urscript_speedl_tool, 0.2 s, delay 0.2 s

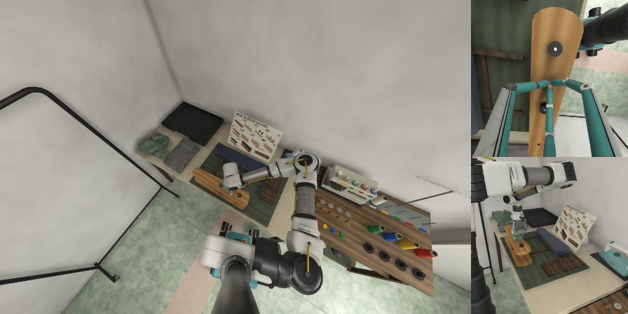R -41 1054 340, -5 100 -3, -78 -6 -63, 4, tips 0 -8 199, 8 5 199, -7 5 199. Base. Camera 1993, 0 87 49, 100 0 0

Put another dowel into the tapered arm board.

speedl(in_tool([0.001, -0.002, 0.020, 0.00, 0.00, 0.00]), a=5)
rq_move(249)
set_thumb([0.000, 0.000, 0.000])
set_index([0.000, 0.000, 0.000])
set_middle([0.000, 0.000, 0.000])
set_base([0.000, 0.000, 0.00])
